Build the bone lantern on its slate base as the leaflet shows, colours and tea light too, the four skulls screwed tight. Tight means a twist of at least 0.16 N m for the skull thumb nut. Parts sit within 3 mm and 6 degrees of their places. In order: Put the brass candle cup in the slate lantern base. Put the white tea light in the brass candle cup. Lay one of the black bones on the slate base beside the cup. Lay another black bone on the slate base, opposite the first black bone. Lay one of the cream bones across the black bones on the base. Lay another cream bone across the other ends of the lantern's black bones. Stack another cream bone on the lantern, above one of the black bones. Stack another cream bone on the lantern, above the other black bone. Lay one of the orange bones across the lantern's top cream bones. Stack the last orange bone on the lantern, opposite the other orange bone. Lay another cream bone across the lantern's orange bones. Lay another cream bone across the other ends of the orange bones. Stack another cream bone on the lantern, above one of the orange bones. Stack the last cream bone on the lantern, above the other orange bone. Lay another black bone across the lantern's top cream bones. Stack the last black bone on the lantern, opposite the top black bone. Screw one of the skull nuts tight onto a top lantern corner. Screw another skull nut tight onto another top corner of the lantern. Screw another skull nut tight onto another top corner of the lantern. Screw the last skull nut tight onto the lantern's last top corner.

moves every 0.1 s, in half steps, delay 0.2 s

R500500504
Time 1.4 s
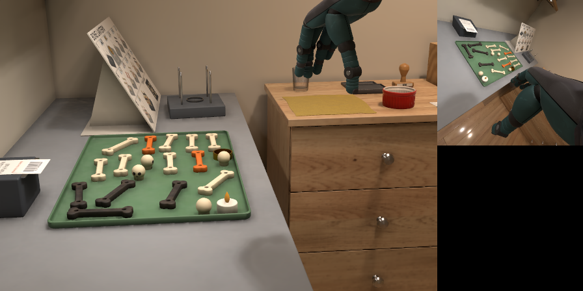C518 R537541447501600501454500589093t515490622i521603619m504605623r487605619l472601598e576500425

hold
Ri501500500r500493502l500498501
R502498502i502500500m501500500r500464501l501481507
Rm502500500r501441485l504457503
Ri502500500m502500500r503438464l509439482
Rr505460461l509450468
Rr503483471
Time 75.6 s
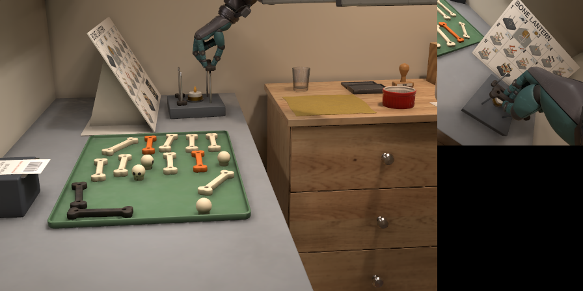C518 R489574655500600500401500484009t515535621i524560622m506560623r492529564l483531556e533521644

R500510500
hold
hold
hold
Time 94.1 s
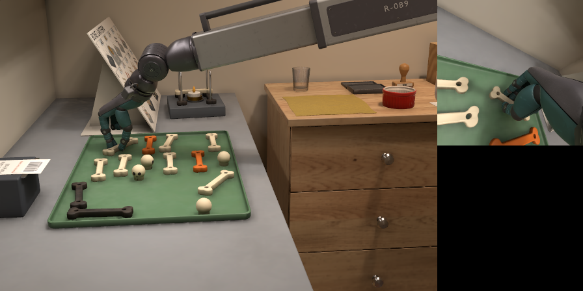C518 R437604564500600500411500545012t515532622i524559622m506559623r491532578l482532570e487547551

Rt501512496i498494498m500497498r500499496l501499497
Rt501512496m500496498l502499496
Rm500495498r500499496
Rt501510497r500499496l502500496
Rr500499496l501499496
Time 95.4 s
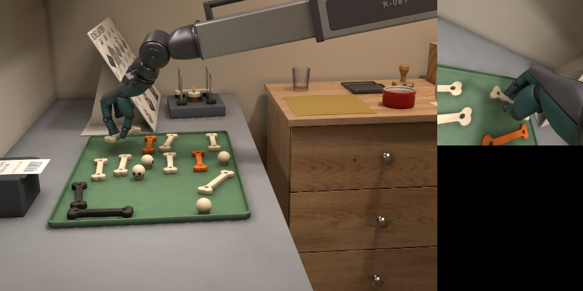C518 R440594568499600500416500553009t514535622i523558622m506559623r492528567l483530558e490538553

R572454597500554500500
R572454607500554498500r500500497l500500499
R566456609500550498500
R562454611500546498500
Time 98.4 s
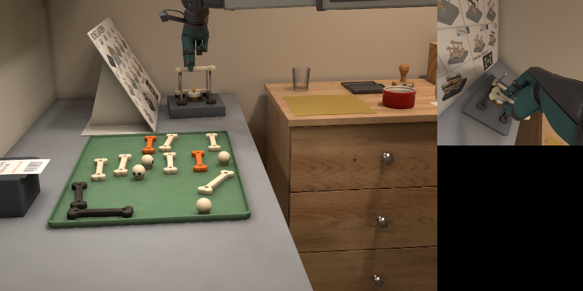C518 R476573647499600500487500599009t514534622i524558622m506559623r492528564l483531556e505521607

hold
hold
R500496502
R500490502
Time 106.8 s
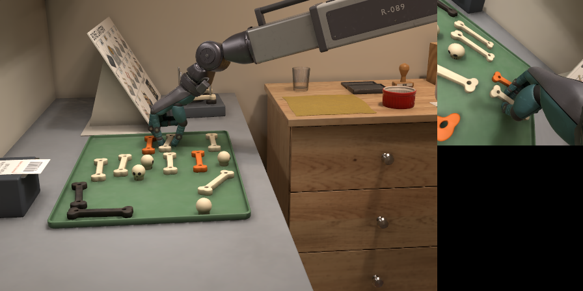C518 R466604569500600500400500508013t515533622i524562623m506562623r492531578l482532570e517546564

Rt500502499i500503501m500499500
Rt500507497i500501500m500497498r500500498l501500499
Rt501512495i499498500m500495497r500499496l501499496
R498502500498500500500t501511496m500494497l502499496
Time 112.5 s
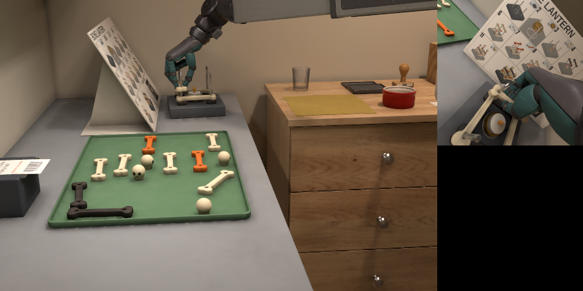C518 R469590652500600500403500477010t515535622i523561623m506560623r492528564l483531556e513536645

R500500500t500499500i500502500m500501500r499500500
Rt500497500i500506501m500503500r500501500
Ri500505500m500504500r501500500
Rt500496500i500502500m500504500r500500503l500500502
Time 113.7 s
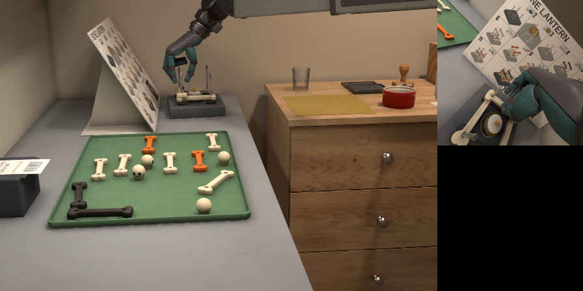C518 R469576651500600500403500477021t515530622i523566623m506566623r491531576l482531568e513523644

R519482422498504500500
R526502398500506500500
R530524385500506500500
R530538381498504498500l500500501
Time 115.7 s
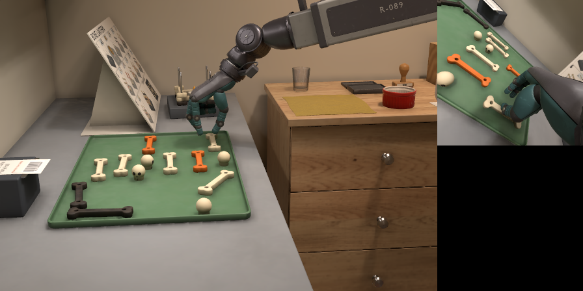C518 R490596567500600500400500491021t515530622i523566623m506566623r492531578l482532570e540539565

R498502504
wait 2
R502502502
R510510504
R518520508
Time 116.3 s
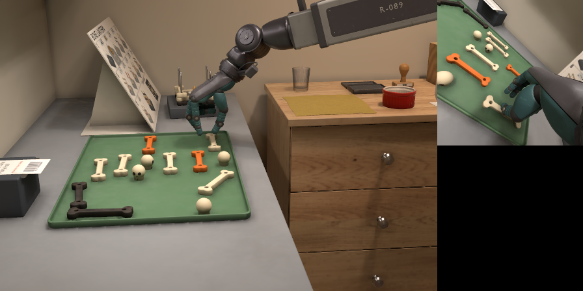C518 R490597568500600500400500491021t515530622i523566623m506566623r492531578l482532570e540539565

R518524506
R512526504
R504524504500500502500
R500522504
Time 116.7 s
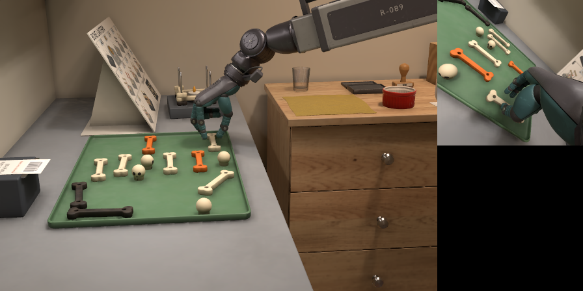C518 R494601568500600500400500490021t515530622i523566623m506566623r492531578l482532570e543543566

R500512502
hold
hold
Rt500504500i500496500m500496500
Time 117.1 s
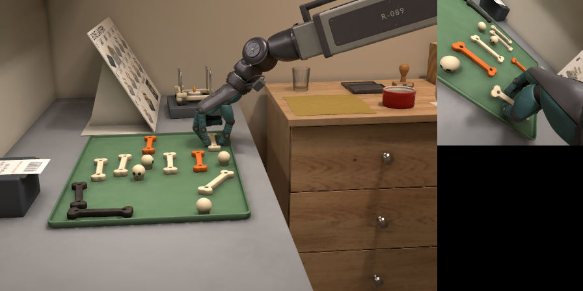C518 R494604569499600500400499491021t515530622i523566623m506566623r492531578l482532570e543545566

Rt500505500i500495500m500494500
Ri500495499
Rt500505500i500496499m500494500
Ri500497500m500494500
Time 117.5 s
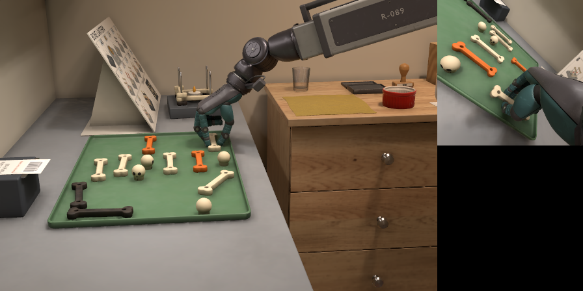C518 R494604569499600500400499491012t515534622i523561623m506561623r492531578l482532570e543545566

Rt500500499i500502500m500498499
Rt500505498i500501500m500497498r500500499l501500500
R498502502t501510496i499499500m500495497r500499496l501500497
Rt501511496i499497499l502499496
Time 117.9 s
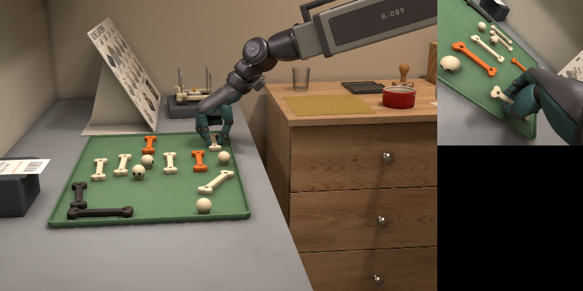C518 R494604569499600500400499491011t516534622i524561623m506559623r492531578l482532570e543545566

Rm499494497r500499496
Rt500509497i500496499r500499496l502500496
Rm499493497r500499496l501499496
Rr500499496
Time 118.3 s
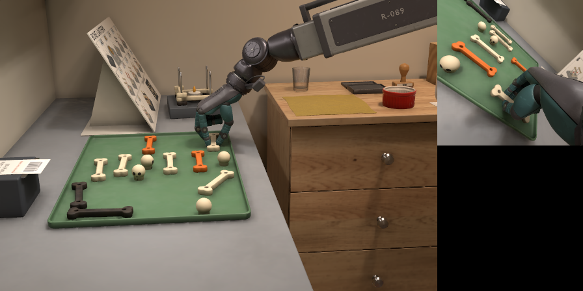C518 R494604569499600500400499491009t516536621i523561622m506559623r492530574l483531566e543545566

R500486504m500494498r500499496l501499496
R500462506r500499496
R498442522
R497436546500498498500r500499496l500500498
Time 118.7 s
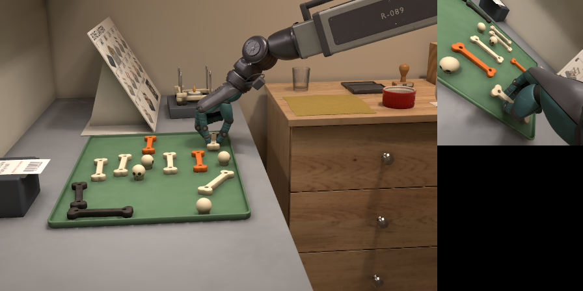C518 R494599570499600500400499490009t516536621i524561622m506559623r492529569l484530560e543542567

R495436574500496498500
R494436598500494500500r500500496l500501498
R494438608500494500500
R494438614500494500500
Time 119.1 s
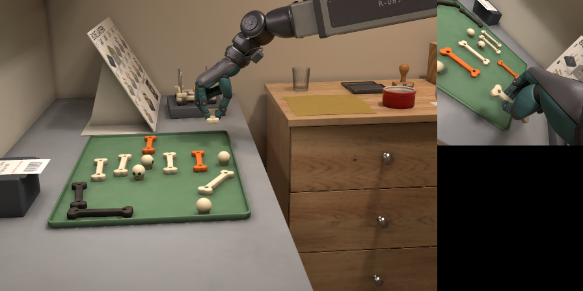C518 R493585586500600500401500487009t516536621i524561622m506559623r492528566l483530558e542531579

R494440612500494500500r500500497
R494440612500494500500
R494446616500494500500
R494460622502494500500
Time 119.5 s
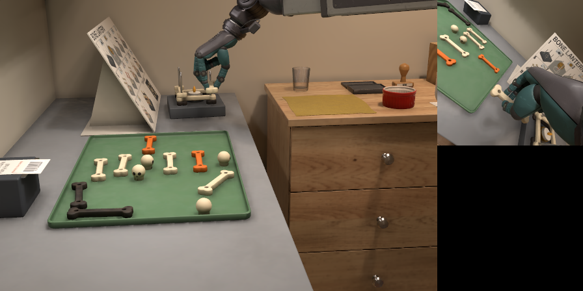C518 R492574607500600499401499483009t516536621i524561622m506559623r492528565l483531557e539521601

R492476624502494500500
R492488626500494500500
R492500622500494500500
R494508612502494500500
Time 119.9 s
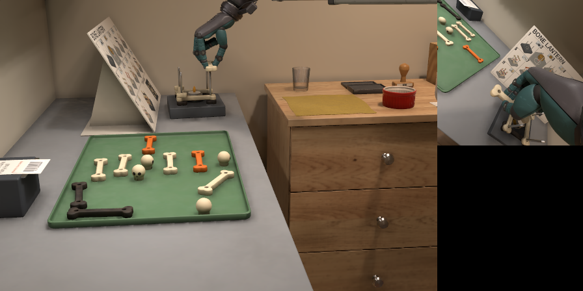C518 R491567633500600499402499479009t516536621i524561622m506559623r492528565l483531557e535516625

R494510590502496500500
R495508566
R499506542502498500500
hold
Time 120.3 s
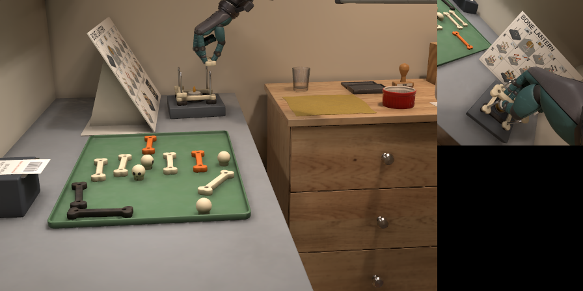C518 R490569653500600499403499475009t516536621i524561622m506559623r492528565l483531557e532517645

R498500504500500500500
R498500498
hold
Rt499508497
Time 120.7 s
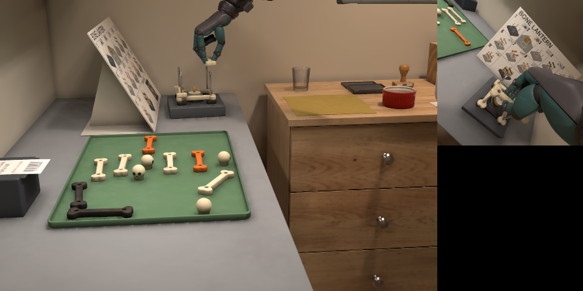C518 R490570655500600499403499475009t516536621i524561622m506559623r492528565l483531557e532518647

hold
hold
hold
R498510498500504500500
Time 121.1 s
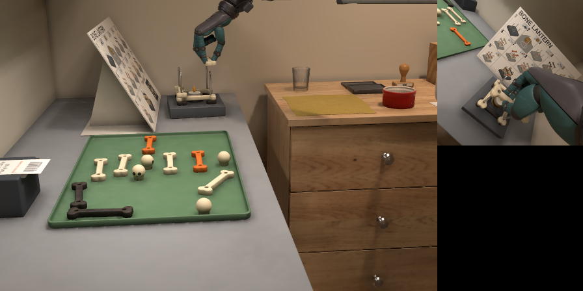C518 R490570655500600499403499475009t515536621i524560622m506559623r492528565l483531557e532518647

R498518496500506500500
R498518498
R498514500500502500500
R498514500
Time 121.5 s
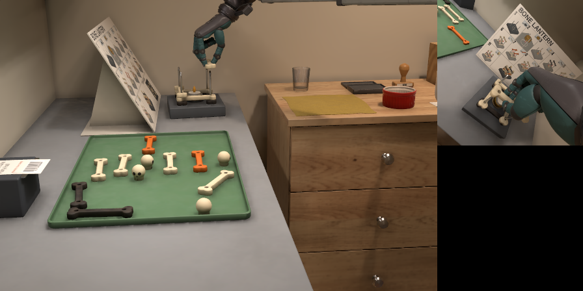C518 R489572654500600499403499477009t515536621i524560622m506559623r492528565l483531557e532520646

R500512500
R500508500
hold
hold
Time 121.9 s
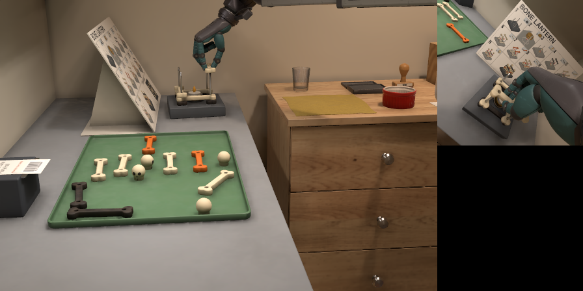C518 R489575654500600499402499478009t515536621i524560622m506559623r492528565l483531557e532522646

hold
R498518500
R498540500
R500556500
R500562502t500506498i500497499m500495498
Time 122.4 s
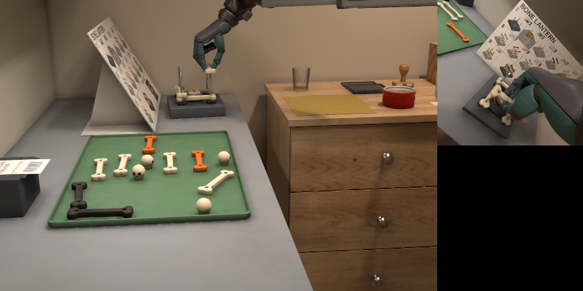C518 R489578654500600499402499478009t515536621i524560622m506559623r492528565l483531557e532526646

R498556502t500502500i500499500m500498500r500500499
R498542500t500499500i500501500m500501500r500500501
R500522500r499500500
Ri500501500m500501500r500500499
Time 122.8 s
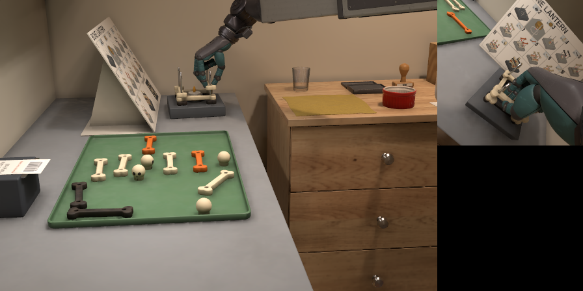C518 R489590655500600499402499478010t515534622i524561622m507559624r492528565l483531557e532535646

R500502500t500499500i500502500m500501500r500500499
Rt500497500i500503500m500503500
Rt500496500i500504500m500504500
Rm500504500r500500502l500500502
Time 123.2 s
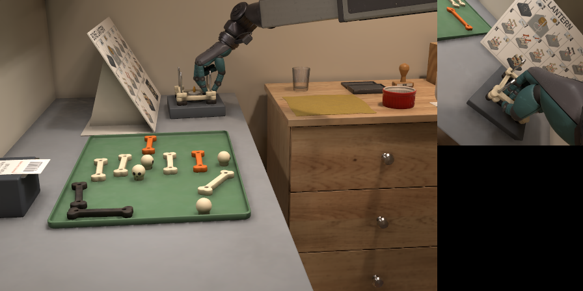C518 R489592654499600499402499478014t515533622i524563622m506561624r492528565l483531557e532537646

Rm500504499r500500505l499500505
R500484500t500499500r499502509l500499507
R500460500l500501509
R500434498r499503507
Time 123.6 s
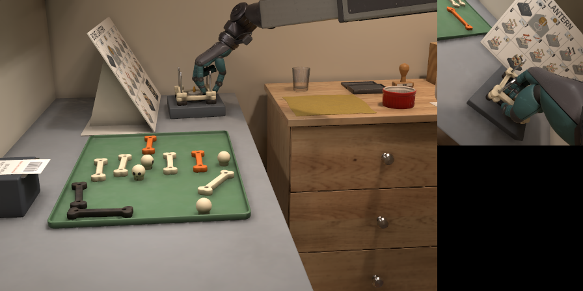C518 R489591654500600499402499478020t515530622i524566622m506566623r492528568l482531560e532535646

R498414498r500501503l500501503
R494418488m500499500r500501503l500501505
R488436474500502500500t500504499i500501500r500500501l500501503
R477462448t500500501i500502500r500500501l500501503
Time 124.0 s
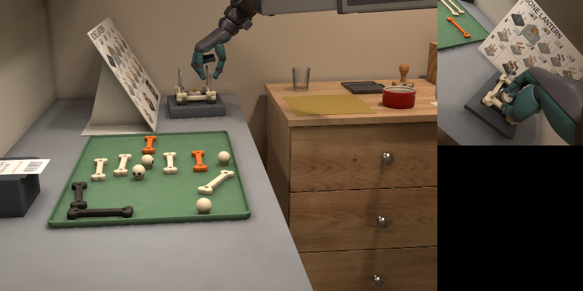C518 R489575653499600500402499478021t515530622i524566622m506567623r492531577l483531568e532522645

R467484423500504500500t500501500
R458500401500504500500t500504499i500499500m500498499r500500498l500501500
R454516391500506500500t500499500i500502500m500500501r499500500l500500501
R452530385500506500500i500498500
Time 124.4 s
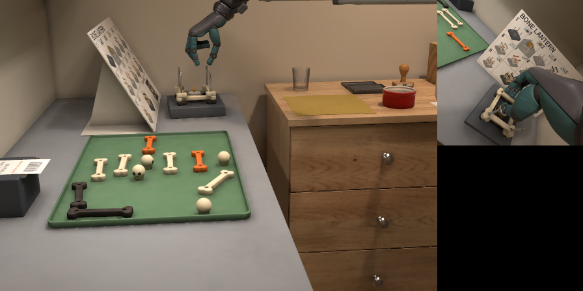C518 R484569641500600500402500480021t515531622i524568622m506566623r492531578l482532570e527518630

R452540385498506500500m500501501
R452544387498504500500
R452542389500504500500r500500499
R452544389500506500500
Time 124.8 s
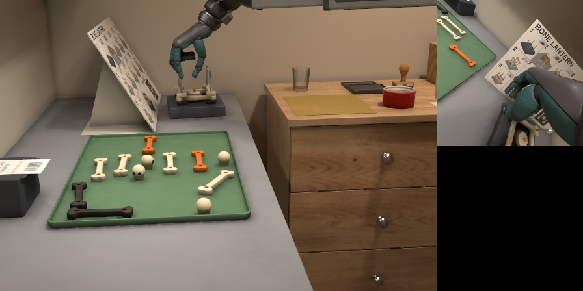C518 R474576617500600500401500485020t515530622i524566622m506566623r491531579l482532570e520524608

R452542389500506502500
R452542389500504502500
R454542391498504500500
R454542393498506500500
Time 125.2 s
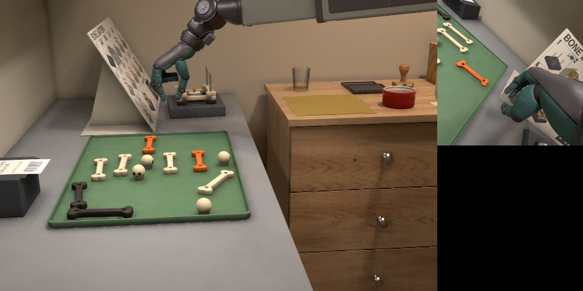C518 R464585593500600501401500488020t515530622i524565622m506566623r491531579l482532570e512531586

R460538403
R467530421500504500500
R475524440
R483514464
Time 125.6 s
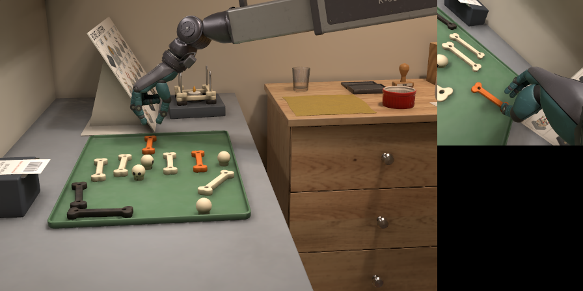C518 R454595569501600500400501492020t515530622i524565622m506566623r491531579l482532570e504538568

hold
R500500500
hold
hold
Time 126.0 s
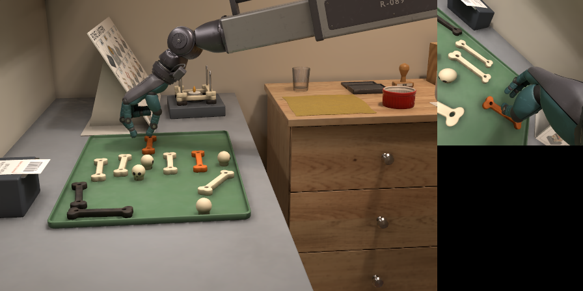C518 R452596564500600500400501493020t515530622i524565622m506566623r491531579l482532570e503540564

hold
hold
hold
R500500504
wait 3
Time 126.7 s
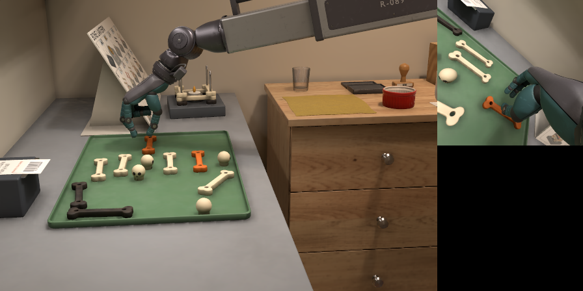C518 R452596565500600500400500492020t515530622i524565622m506566623r491531579l482532570e503540564

R510510504
R520522508498500502500
R520526508
R514526508
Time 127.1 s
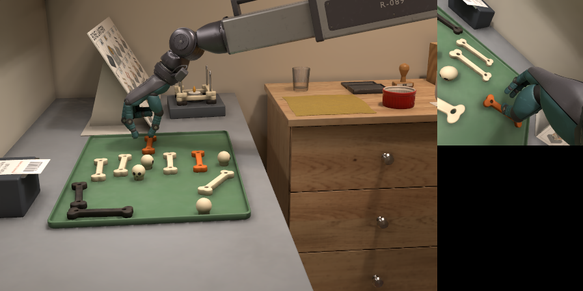C518 R454599565500600500400500492020t515530622i524565622m506566623r491531579l482532570e505542565

R506524504
R502522502
R500514502
hold
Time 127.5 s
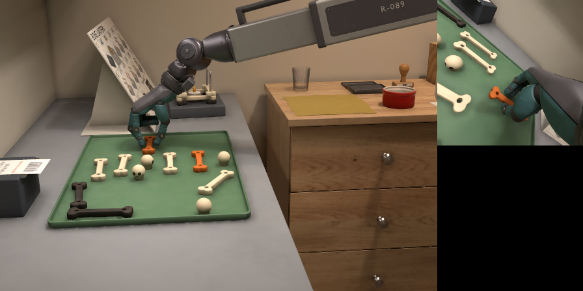C518 R456604566499600500400499492020t515530622i524565622m506566623r491531579l482532570e507546565

hold
Rt500503500m500496500
Rt500505500i500498501m500494500
Rm500494500
Rt500505500i500497500m500494500
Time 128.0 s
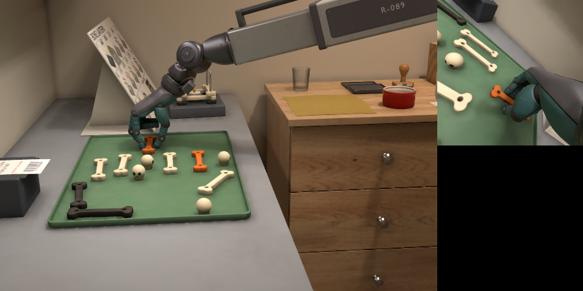C518 R456604566500600500400499492016t515532622i524565623m506562623r491531579l482532570e507547565

Rt500505500i500495499m500494500
Rt500502500i500495499m500499499
Rt500500499
hold
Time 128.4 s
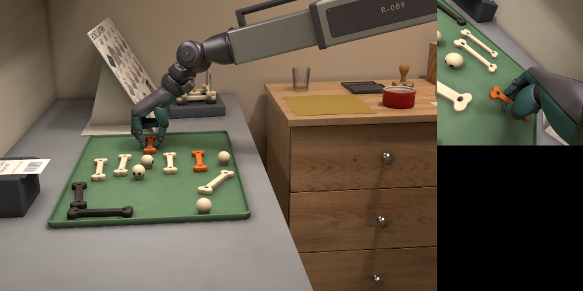C518 R456604566500600500400499492011t515533623i524560622m507559624r491531579l482532570e507547565

Rt500502499i500503500m500498499
Rt500507498i500502500m500496499r500500498l501500500
Rt501512497i499499500m499494498r501499496l501500497
Rt501513496m499494498l502499496
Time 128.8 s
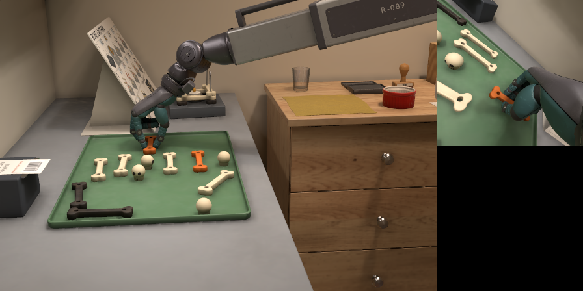C518 R456604566500600500400500492012t515533622i524561622m507559623r491531578l482532570e507547565

Rm499493497r500499496
Rt500510497i500497499r500499496l502500496
Rt500509497r500499496l501499496
Rr500499496l501499496
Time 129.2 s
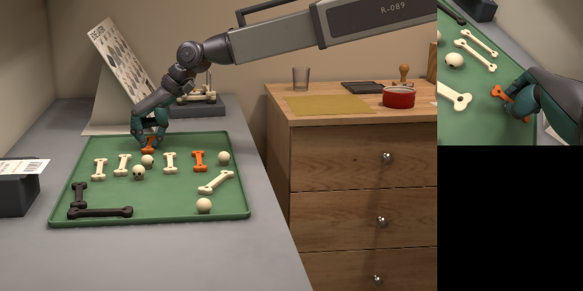C518 R456604566499600500400499492009t516536622i523561622m506559623r492530574l483531565e507547565

Rr500499496l501499496
R500486502r500499496
R500460506
R502442524500508500500r500499496l500500498
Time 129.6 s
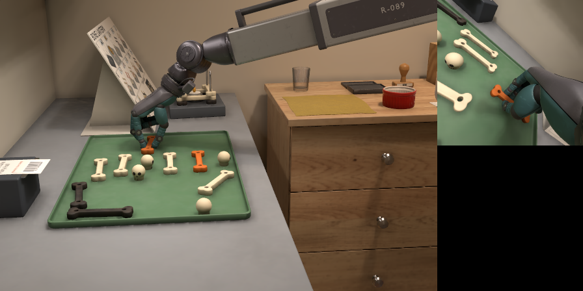C518 R456602566499600500400499492009t516536622i524561622m506559623r492529570l484530560e507546565

R509438548500520500500
R513438576500530500500r500500496l500501499
R518442598500540500500
R520444612500546500500
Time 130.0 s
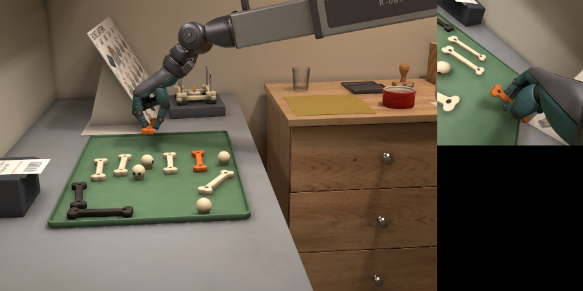C518 R457591575499600500400499505009t516536622i524561622m506559623r492528567l483530558e509535570

R520442616500546500500t499509497r500500497l500501499
R518442618500546498500
R518442618502548498500
R520446620502548500500
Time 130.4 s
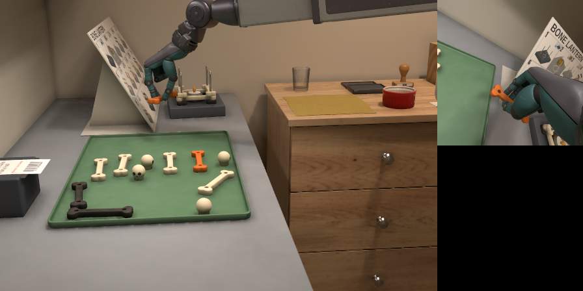C518 R462578599499600499407500537009t515536622i524561622m506559623r492528565l483531557e512525582

R520454620502548500500
R520466626500552498500
R520484628500552498500
R522494630502552500500
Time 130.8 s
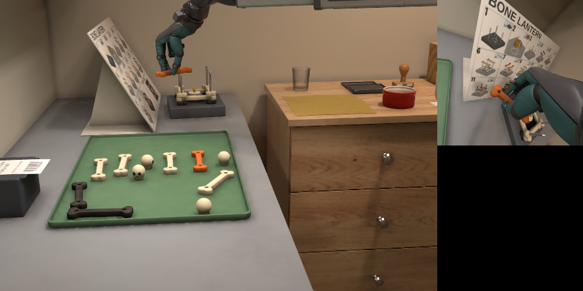C518 R466568624499600499426500568009t515536622i524561622m506559623r492528564l483531556e511516596

R522500630502554500500
R520504624502552498500
R518510616502546498500
R514512594502538500500
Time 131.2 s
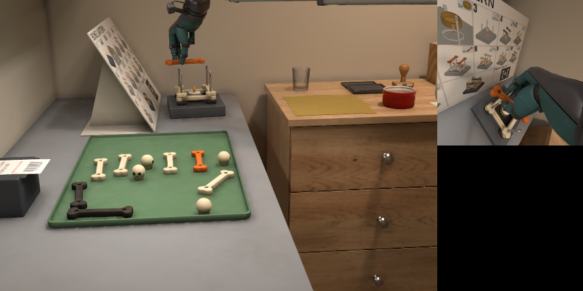C518 R471568654499600499461500592009t515536622i524561622m506559623r492528564l483531556e507516614

R511512570502528500500
R507508542502518498500
R502504518
hold
